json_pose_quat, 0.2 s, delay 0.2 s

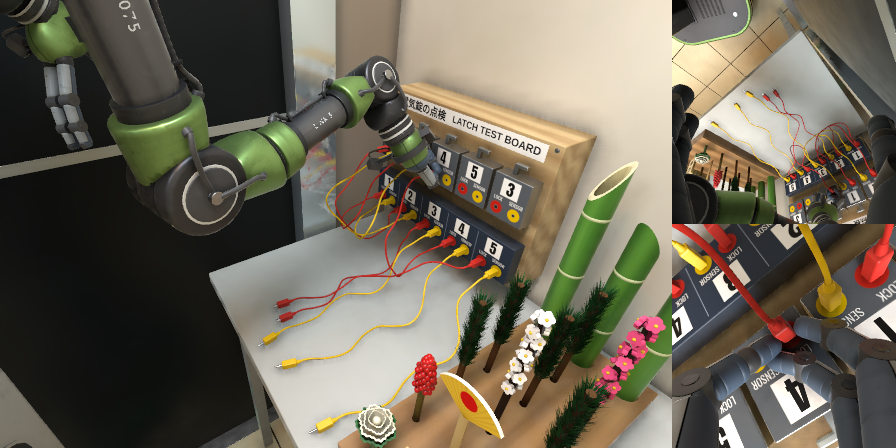R 405 -635 1026, 48 -57 -67, 87 18 46, 0, tips 0 -11 142, 12 16 146, -12 -6 139. L 309 -91 1183, 8 -21 -97, 96 -26 14, 126, tips 0 75 145, 12 -74 147, -12 -74 147. Base. Camera -282 -404 1370, 83 -4 -56, -5 -100 0
{"right": {"position": [0.405, -0.635, 1.026], "rotation": [0.407, 0.638, 0.653, -0.042], "gripper": 0.000, "thumb": [0.000, -0.011, 0.142], "index": [0.012, 0.016, 0.146], "middle": [-0.012, -0.006, 0.139]}, "left": {"position": [0.309, -0.091, 1.183], "rotation": [0.110, 0.794, 0.597, -0.033], "gripper": 0.126, "thumb": [0.000, 0.075, 0.145], "index": [0.012, -0.074, 0.147], "middle": [-0.012, -0.074, 0.147]}, "base": [0.000, 0.000, 0.000]}

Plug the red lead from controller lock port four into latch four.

{"right": {"position": [0.405, -0.635, 1.027], "rotation": [0.407, 0.637, 0.653, -0.042], "gripper": 0.021, "thumb": [0.000, -0.019, 0.146], "index": [0.012, 0.018, 0.147], "middle": [-0.012, 0.023, 0.147]}}
